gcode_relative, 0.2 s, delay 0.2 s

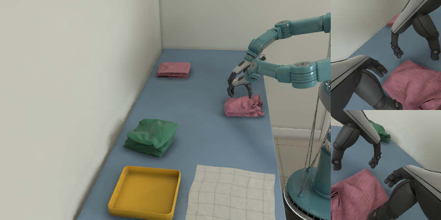R 550 -51 120, -14 17 -98, 95 31 -8, 77, tips 15 0 124, 21 93 126, 4 93 125. L 550 55 119, -13 -17 -98, -95 30 8, 78, tips 15 0 124, 21 -93 125, 4 -93 125. Base. Camera 622 1625 966, 18 -84 -52, -98 -18 -4

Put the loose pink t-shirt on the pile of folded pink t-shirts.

T1 G91 G1 X18.9 Y-0.2 Z-10.9 A0.1 B4.7 C0.3 S77.3
T2 G91 G1 X18.6 Y-0.1 Z-10.7 A0.0 B4.5 C0.0 S77.6
